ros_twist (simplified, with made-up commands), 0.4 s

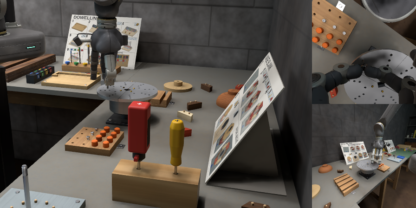R 440 178 157, -2 2 -100, -82 58 3, 2, tips 0 -15 159, 30 96 176, 0 11 160, -30 97 176. Camera 1241 -630 478, -57 76 -33, 80 61 3

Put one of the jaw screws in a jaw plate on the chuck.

twist: {linear: {x: -0.086, y: 0.217, z: -0.008}, angular: {x: 0.00, y: 0.00, z: 0.00}}
gripper: {position: 0.000}
thumb: {thumb_x: 0.000, thumb_y: 0.000, thumb_z: 0.000}
index: {index_x: 0.000, index_y: 0.000, index_z: 0.000}
middle: {middle_x: 0.000, middle_y: 0.000, middle_z: 0.000}
ring: {ring_x: 0.000, ring_y: 0.000, ring_z: 0.000}
